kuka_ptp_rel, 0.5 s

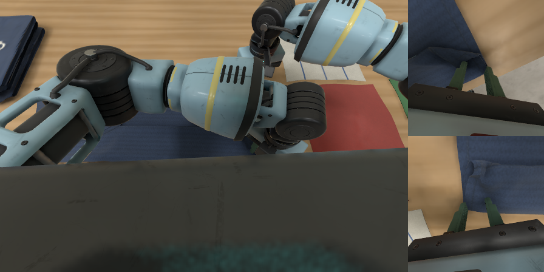R joints 102 31 -87 86 -102 86 -135, 553 -172 839, 0 -2 -100, -17 99 -2, 36. L joints 101 -14 -95 90 76 -89 60, 314 -160 842, 0 0 -100, -71 -71 -1, 36. Torso joints 417. Base. Head -3 66. Camera 168 -3 1301, 41 -2 -91, -5 -100 0

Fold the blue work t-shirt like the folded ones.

R: PTP_REL {A1 -0.50, A2 -0.23, A3 -0.21, A4 -0.56, A5 -0.37, A6 -0.56, A7 -0.24}
L: PTP_REL {A1 -0.56, A2 0.00, A3 -0.58, A4 -0.43, A5 -0.53, A6 0.52, A7 -0.25}
